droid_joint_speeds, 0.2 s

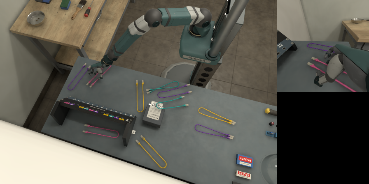R joints -34 64 73 -6 62, 679 457 879, 6 68 -73, 98 -20 -10, 33, tips 16 13 110, 16 80 111, 6 43 74. Torso joints 667. Base. Camera 143 935 2090, 15 -35 -93, -96 -29 -5

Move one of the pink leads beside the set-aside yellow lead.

[0.00, 0.09, -0.04, -0.05, 0.00, 0.65, 0.000, 0.000, 0.000, 0.000, 0.000, 0.000, 0.000, 0.000, 0.000, 0.000, 0.000, 0.000, 0.00]
